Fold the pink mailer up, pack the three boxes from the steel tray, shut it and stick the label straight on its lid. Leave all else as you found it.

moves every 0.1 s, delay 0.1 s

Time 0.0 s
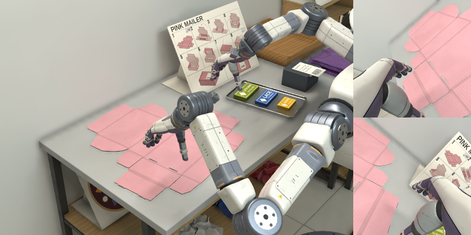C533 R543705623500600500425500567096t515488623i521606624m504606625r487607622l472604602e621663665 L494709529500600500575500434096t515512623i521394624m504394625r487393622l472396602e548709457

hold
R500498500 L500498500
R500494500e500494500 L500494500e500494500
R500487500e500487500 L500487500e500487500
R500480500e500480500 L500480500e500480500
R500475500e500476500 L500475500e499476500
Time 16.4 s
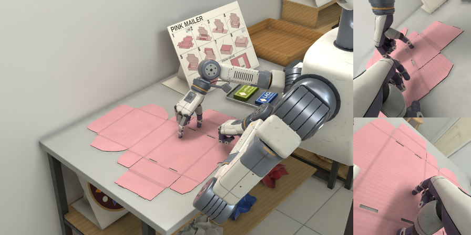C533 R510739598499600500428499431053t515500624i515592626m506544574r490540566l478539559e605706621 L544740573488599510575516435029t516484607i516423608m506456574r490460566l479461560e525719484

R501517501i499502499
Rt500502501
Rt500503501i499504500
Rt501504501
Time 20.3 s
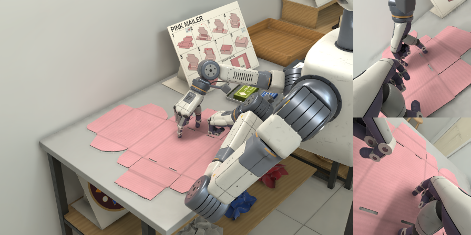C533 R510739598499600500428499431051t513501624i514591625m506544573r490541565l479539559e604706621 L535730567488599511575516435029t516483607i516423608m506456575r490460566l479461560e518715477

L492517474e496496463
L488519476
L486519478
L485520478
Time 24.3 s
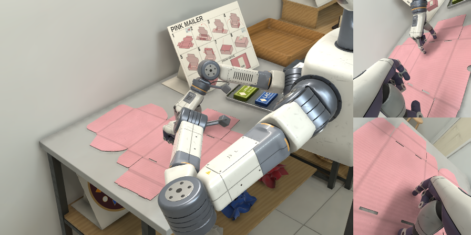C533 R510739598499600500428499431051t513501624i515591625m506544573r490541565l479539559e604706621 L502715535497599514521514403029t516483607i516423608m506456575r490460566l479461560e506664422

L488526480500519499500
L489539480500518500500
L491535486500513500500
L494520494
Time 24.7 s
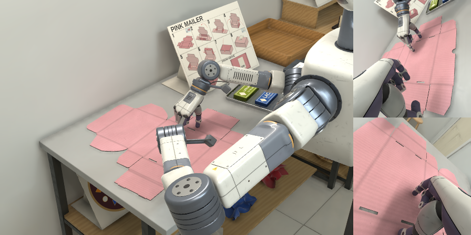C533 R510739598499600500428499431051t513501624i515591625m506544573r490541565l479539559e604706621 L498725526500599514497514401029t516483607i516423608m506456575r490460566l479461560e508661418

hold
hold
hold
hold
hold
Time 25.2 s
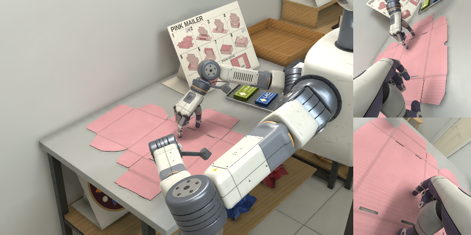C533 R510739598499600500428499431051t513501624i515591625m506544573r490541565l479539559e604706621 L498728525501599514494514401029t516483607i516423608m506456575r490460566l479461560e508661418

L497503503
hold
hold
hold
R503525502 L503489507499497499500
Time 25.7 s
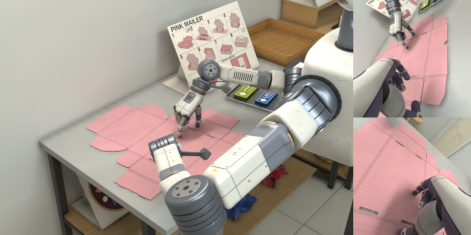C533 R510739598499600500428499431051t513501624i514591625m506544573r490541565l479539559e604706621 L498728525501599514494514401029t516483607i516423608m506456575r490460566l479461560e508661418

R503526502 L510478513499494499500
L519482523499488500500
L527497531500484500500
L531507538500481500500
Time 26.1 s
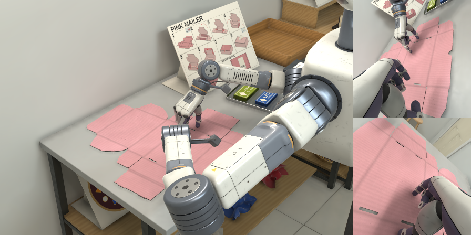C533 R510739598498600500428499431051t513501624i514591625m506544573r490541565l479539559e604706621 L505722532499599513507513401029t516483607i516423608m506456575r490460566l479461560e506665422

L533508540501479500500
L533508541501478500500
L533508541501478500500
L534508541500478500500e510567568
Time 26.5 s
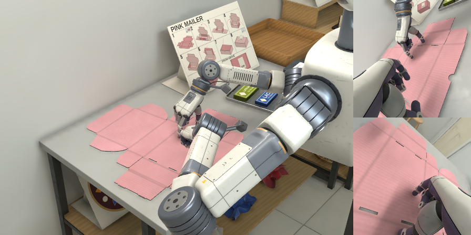C533 R510739598498600500428499431051t513501624i514591625m506544573r490541565l479539559e604706621 L519725547495599514534515407029t516483607i516423608m506456575r490460566l479461560e505688439

L535508541500478500500e518563574
L535508540500479500500e526556577
L535509541499479500500e534549578
L534510540499479500500e539539576
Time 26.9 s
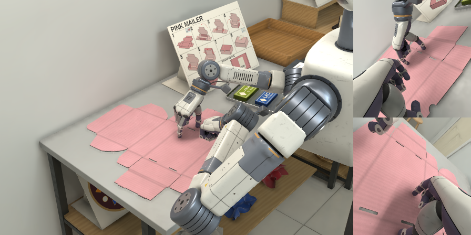C533 R510739598498600500428499431051t513501624i514591625m506544573r490541565l479539559e604706621 L533727562491599513560516421029t516483607i516423608m506456575r490460566l479461560e514711468

L532510538499479500500e541529569
L524516528499484500500
L512522517
L502529507500498500500
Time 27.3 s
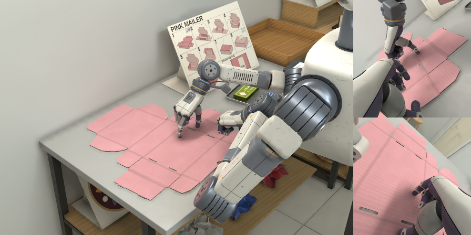C533 R510739598498600500428499431051t513501624i515591625m506544573r490541565l479539559e604706621 L543732573488599510575515436029t516483607i516423608m506456575r490460566l479461560e526719487

L499531503500500500500
L496529503
L493524505
L492516506
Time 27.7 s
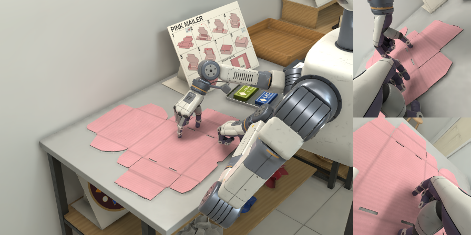C533 R510739598498600500428499431052t513500624i514591625m506544573r490541565l479539559e604706621 L543742574488599510575516436029t516483607i516423608m506456575r490460566l479461560e528721483

L492507506e495497500
L490504507
L488504508
L489504508
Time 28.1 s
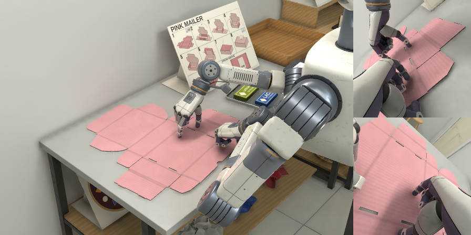C533 R510739598498600501428499431051t513501624i514591625m506544573r490541565l479539559e604706621 L541743576488599510575516436029t516484607i516423608m506456575r490460566l479461560e527720483

L489504507
L490504507
L490504506t500497499
L491502506t500496499
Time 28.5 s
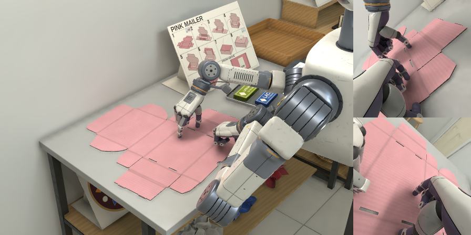C533 R510740598498600501428499431051t512501624i514591625m506544573r490541565l479539559e604706620 L540743576489599510575515436032t516487608i516423608m506456575r490460566l479461560e526720484

L491499505t500495499
L491495506
L490491507t500494498
L489488508t499493497
L488487509t499492496
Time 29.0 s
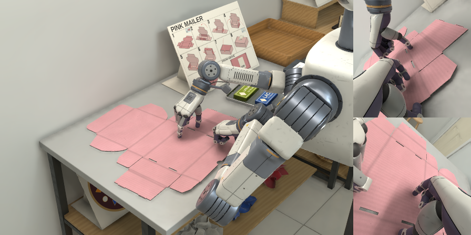C533 R510740598498600501428499431051t512501624i514591625m506544573r490541565l479539559e604706621 L540741576489599510575515436033t517487609i516423608m506456575r490460566l479461560e526719485

L485486510t499491496
L483486511t499491495
L481487513t498491495
L480488513e490492510
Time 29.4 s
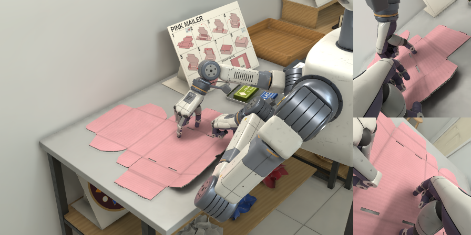C533 R510740598498600501428499431051t511501624i513591625m506544573r490541565l479539559e604706621 L538735578489599510575515435030t517484607i516423608m506456575r490460566l479461560e524718488

L482489500e489494499
L487491482t498495497e490496484
L491498470e492499471
L494505467t498500499
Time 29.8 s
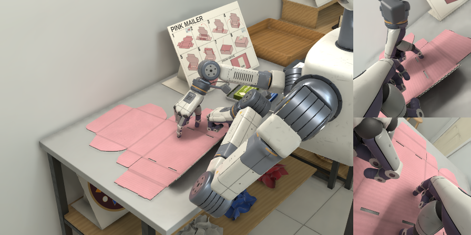C533 R509740598498600501428499431051t512501624i514591625m506544573r490541565l479539559e604706621 L534730575488599510575516436023t516478604i516423608m506456575r490460566l479461560e521716484

L494513470t500505502
L494516472t501506503
L495512481t501505502
hold
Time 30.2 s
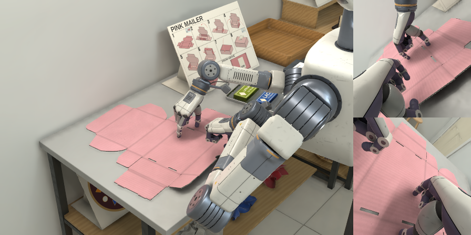C533 R509740598498600501428499431051t511501624i513591625m506544573r490541565l479539559e604706621 L533734562488599510575516436027t516482606i516423608m506456575r490460566l479461560e520716470

hold
hold
hold
L493508493
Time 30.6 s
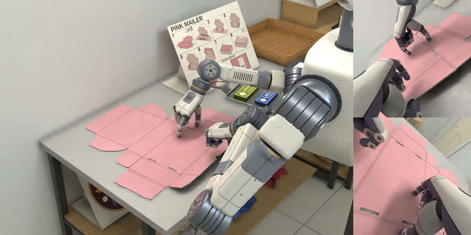C533 R509740598498600501428499431051t511501624i513591625m506544573r490541565l479539559e604706621 L533734561488599510575516436029t516483607i516423608m506456575r490460566l479461560e520716470

L488515483
L485520477e494489463
L483519479e493487465
L474514487e489485473
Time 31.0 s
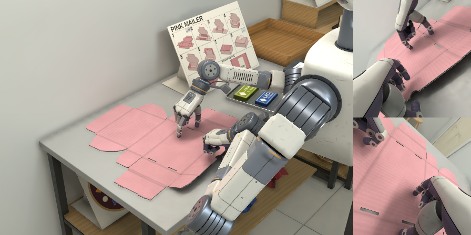C533 R509740598498600501428499431051t511501624i513591625m506544573r490541565l479539559e604706621 L529739554488599510575516436029t516483607i516423608m506456575r490460566l479461560e518712458

L466505497e487485484
L468492506e485487497
L476481511e486490507
L479476515
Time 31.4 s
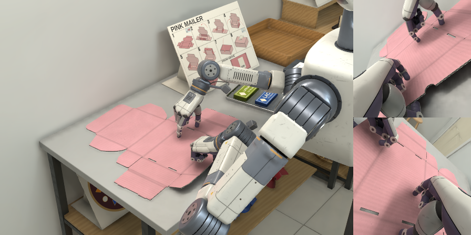C533 R509740598498600501428499431051t511501624i513591625m506544573r490541565l479539559e604706621 L519739553488599510575516436029t516484607i516423608m506456575r490460566l479461560e513707455

L475478518
L470485522
L468492524500500500500
L469500523502500502500t499498499
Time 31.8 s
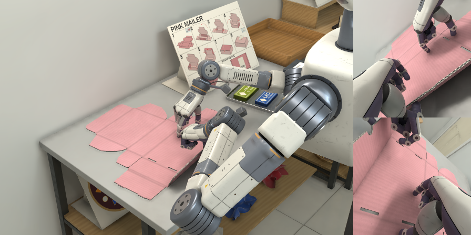C533 R509740598498600501428499431051t511501624i513591625m506544573r490541565l479539559e604706621 L510731559488599510575516436030t516485607i516423608m506456575r490460566l479461560e509705461

L471506521503500504500
L476509517504500505500e498499503
L480510514504500504500t499497499e499499502
L487510510
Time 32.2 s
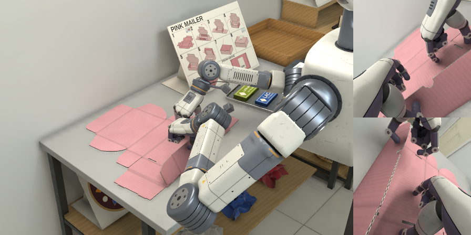C533 R509740598498600501428499431051t511501624i513591625m506544573r490541565l479539559e604706621 L501732565483598514574522437030t516484607i516423608m506456575r490460566l479461560e508704463

L493507505t499498499
L502500499499500499500
L510495493497500498500
L516495489496500496500
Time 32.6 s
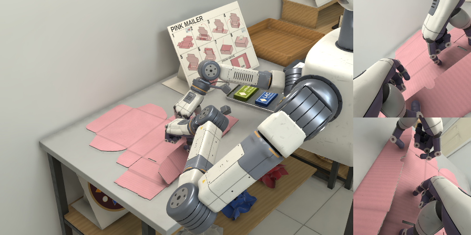C533 R509740598498600501428499431051t511501624i513591625m506544573r490541565l479539559e604706621 L501732565483597515574523437028t516482606i516423608m506456575r490460566l479461560e508704462

L519498486496500496500
L518501487497500496500
L516503488t500501500
L513503491
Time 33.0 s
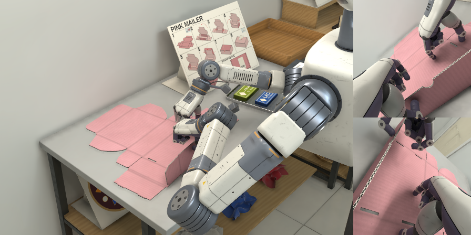C533 R509740598498600501428499431051t511501624i513591625m506544573r490541565l479539559e604706621 L509730560487599511575517436027t515482606i516423608m506456575r490460566l479461560e509705460

L510500492499500499500e501500496
L501484492e493492498
L492470491499501499500
L487471488499508499500t501501501
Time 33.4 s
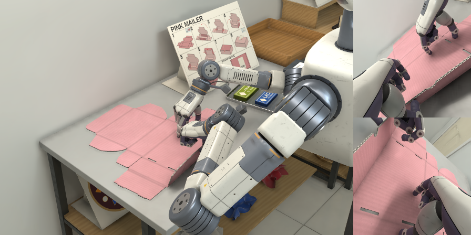C533 R509740598498600501428499431051t511501624i513591625m506544573r490541565l479539559e604706621 L512726555488599511575517436028t515483606i516423608m506456575r490460566l479461560e507703458

L486483484499515499500
L485493481499519500500t500501500
L485495481499520500500
L486496482499520499500
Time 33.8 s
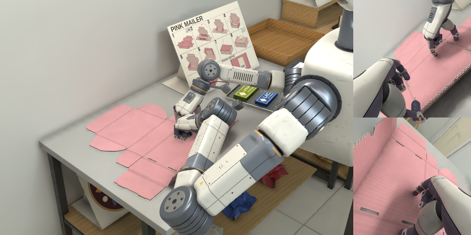C533 R509740598498600501428499431051t511501624i513591625m506544573r490541565l479539559e604706621 L508719548490599512561516422029t516483607i516423608m506456575r490460566l479461560e504690443

L486496482499519499500
L486497482500519499500
L486497482500520499500
L486497481500520499500
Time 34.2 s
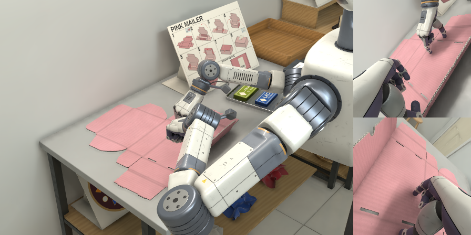C533 R509740598498600501428499431051t511501624i513591625m506544573r490541565l479539559e604706621 L504717540493599513538515409029t516483607i516423608m506456575r490460566l479461560e504675428

L486498481499519499500
L486505481499519499500
L487516482500519499500
L488531481500518499500
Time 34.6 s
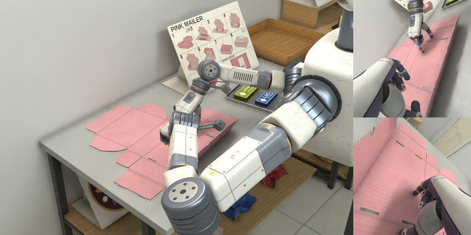C533 R509740598498600501428499431051t511501624i513591625m506544573r490541565l479539559e604706621 L500717532497599513513514402029t516483607i516423608m506456575r490460566l479461560e507663420

L489540481500517499500
L492531488500511499500
hold
hold
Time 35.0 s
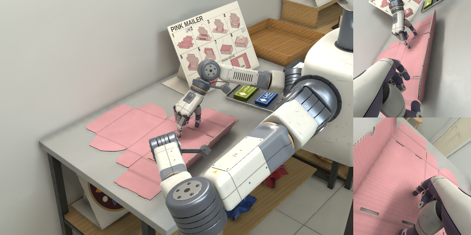C533 R509740598498600501428499431051t511501624i513591625m506544573r490541565l479539559e604706621 L497728525501599514495514401029t516483607i516423608m506456575r490460566l479461560e508663418

hold
hold
L497524503
L497543505
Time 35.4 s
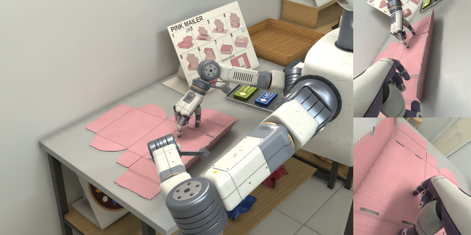C533 R509740598498600501428499431051t511501624i513591625m506544573r490541565l479539559e604706621 L497728525501599514495514401029t516483607i516423608m506456575r490460566l479461560e508664419

L499546512
L499530519
L498513522
L493501522e492510516
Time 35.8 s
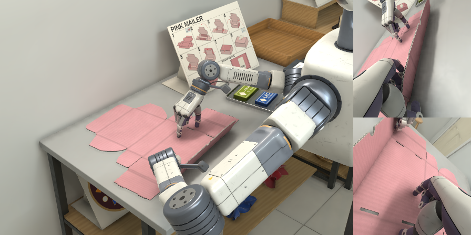C533 R509740598498600501428499431051t511501624i513591625m506544573r490541565l479539559e604706621 L497743530501599514495514401029t516483607i516423608m506456575r490460566l479461560e507674425

L485491523500502500500
L480487525500505500500
L482486530499510500500
L489485536499514500500
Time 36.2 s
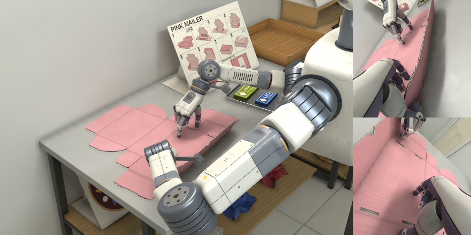C533 R509740598498600501428499431051t511501624i513591625m506544573r490541565l479539559e604706621 L492739538501599514490514401029t516484607i516423608m506456575r490460566l479461560e502677433

L500487540500517500500
L510491541500517500500
L519497538500515500500
L525503534500512500500
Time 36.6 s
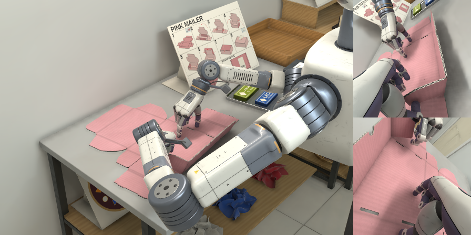C533 R509740598498600501428499431051t511501624i513591625m506544573r490541565l479539559e604706621 L494734553504599513469514406029t516484607i516423608m506456575r490460566l479461560e497682448

L529510525499509499500
L531514518499506499500t500499500
L530515510
L526515504500501500500
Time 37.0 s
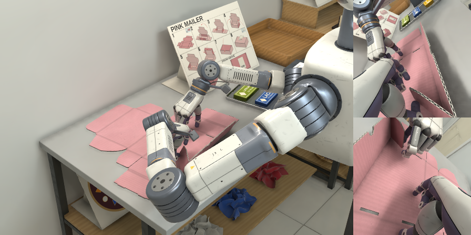C533 R509740598498600501428499431051t511501624i513591625m506544573r490541565l479539559e604706621 L506737562506599512459514410029t515483607i516423608m506456575r490460566l479461560e497687455

L517511500t501500500
hold
L488497502
L474491502
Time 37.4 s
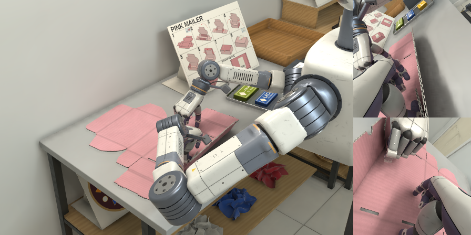C533 R509740598498600501428499431051t511501624i513591625m506544573r490541565l479539559e604706621 L512739562506599513458514410028t516483607i516423608m506456575r490460566l479461560e498688455

L464488498500498500500t501501500e493487497
L463490492500496500500
L467493486500495499500
L472496483500495499500t499500500
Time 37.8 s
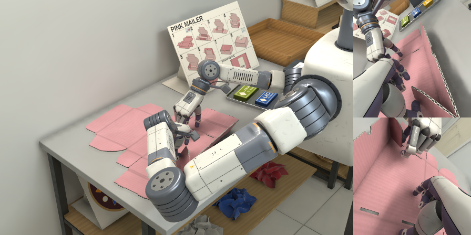C533 R509740598498600501428499431051t511501624i513591625m506544573r490541565l479539559e604706621 L500734559505599513461514409029t517484607i516423608m506456575r490460566l479461560e496684452

L481499483
L485500488
L476500503
L462500516
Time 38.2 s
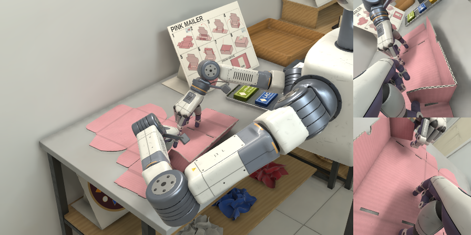C533 R509740598498600501428499431051t511501624i513591625m506544573r490541565l479539559e604706621 L493733553505599513464514408029t516484607i516423608m506456575r490460566l479461560e497682448

L452502518
L448506511
L446508505
L446510502
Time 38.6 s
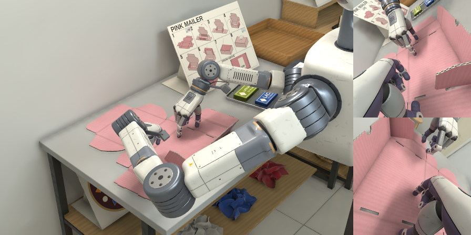C533 R509740598498600501428499431051t511501624i513591625m506544573r490541565l479539559e604706621 L476733557505599513464514408029t516484607i516423608m506456575r490460566l479461560e494684458

L445510502
L449510501e493495530
L466507502
hold
